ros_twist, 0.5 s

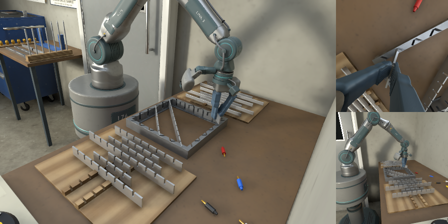R 587 112 869, -1 -1 -100, -64 -76 1, 3. Base. Camera 954 -575 1273, -59 66 -47, 72 69 6

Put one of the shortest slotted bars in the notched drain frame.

twist: {linear: {x: 0.000, y: 0.000, z: -0.023}, angular: {x: 0.00, y: 0.00, z: 0.00}}
gripper: {position: 0.000}
cmd_vel: {linear: {x: 0.000, y: 0.000}, angular: {z: 0.000}}
